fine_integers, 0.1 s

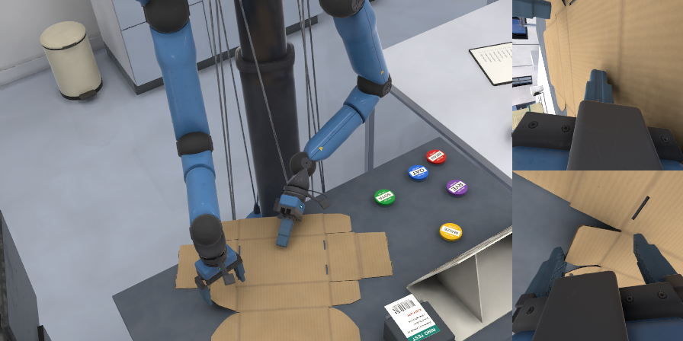R 532 -128 44, 1 4 -100, -62 78 3, 94. L 371 22 15, 80 -31 -52, -48 19 -86, 0. Base. Camera 1525 112 1412, -72 -8 -69, -1 99 -11
53236,-12772,4361,-10234,29458,601,9400,37128,2188,1532,-13163,19318,-10913,0,0,0,0

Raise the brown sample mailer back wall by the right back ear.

52983,-10563,6533,-10306,29519,805,9400,37075,2194,909,-13252,19466,-10802,13,-13,6,-1
